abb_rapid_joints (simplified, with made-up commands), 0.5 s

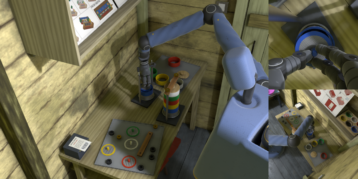R joints 115 29 -126 94 -65 20 0, 837 -201 126, 0 0 -100, -89 46 0, 1, tips 0 -13 177, 15 14 179, -15 8 176. Torso joints 637. Base. Camera -272 932 1432, 56 -52 -65, -71 -70 -5
MoveAbsJ [115.1,29.1,-126.0,94.1,-65.2,19.5,0.1], v10, fine, tool0;
g_MoveTo 0.9;
Set_thumb [0.0,-12.7,176.8];
Set_index [15.2,13.8,178.9];
Set_middle [-15.2,7.6,176.4];
Set_torso [636.8];
Set_base [0.0,0.0,0.0];

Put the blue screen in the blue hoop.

MoveAbsJ [114.4,29.3,-126.1,94.3,-64.8,18.8,0.2], v20, fine, tool0;
g_MoveTo 0.0;
Set_thumb [0.0,-8.5,175.3];
Set_index [15.2,5.8,175.9];
Set_middle [-15.2,7.4,176.3];
Set_base [0.1,0.0,0.0];
